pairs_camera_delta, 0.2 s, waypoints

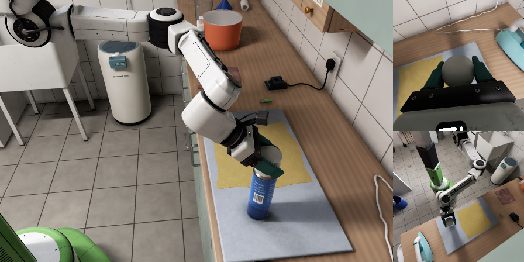R 190 74 742, 78 49 37, -7 67 -74, 63. Camera 768, -1 -75 -66

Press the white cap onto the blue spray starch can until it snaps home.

position x=+0 y=+3 z=+2 grip=-5
